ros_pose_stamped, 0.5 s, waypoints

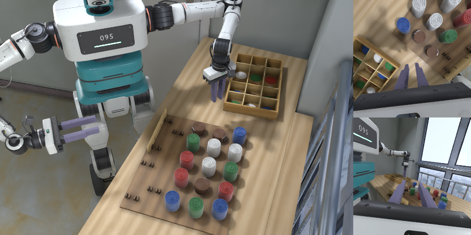R 398 -114 1040, -3 100 0, 100 3 0, 44. L 298 402 930, 0 1 -100, 24 -97 -1, 22. Base. Camera 1249 -84 1935, -65 21 -73, 31 95 0
right_pose: {position: {x: 0.3979, y: -0.1144, z: 1.0402}, orientation: {x: -0.492, y: -0.509, z: -0.491, w: 0.508}}
right_gripper: {position: 0.0444}
left_pose: {position: {x: 0.2982, y: 0.4017, z: 0.9305}, orientation: {x: -0.993, y: -0.121, z: 0.001, w: 0.005}}
left_gripper: {position: 0.0221}
base: {forward: 0.0000, left: 0.0000, turn_left: 0.000}

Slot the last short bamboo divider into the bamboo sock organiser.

right_pose: {position: {x: 0.3981, y: -0.1145, z: 1.0400}, orientation: {x: -0.492, y: -0.509, z: -0.491, w: 0.508}}
left_pose: {position: {x: 0.3040, y: 0.2226, z: 0.9183}, orientation: {x: -0.986, y: 0.169, z: 0.001, w: 0.000}}
